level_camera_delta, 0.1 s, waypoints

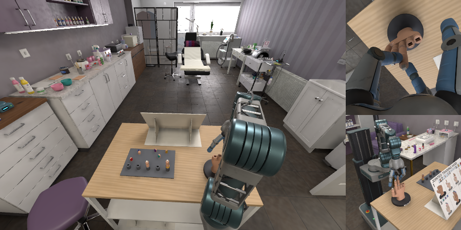R 277 521 439, 0 100 0, -20 0 98, 12, tips 0 -15 156, 97 0 156, 0 16 156, -98 0 156. Base. Camera 753, 0 59 81, 100 0 0

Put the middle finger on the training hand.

R500509500500500500488t500524485i500500500m500460467r500500500 B500500500
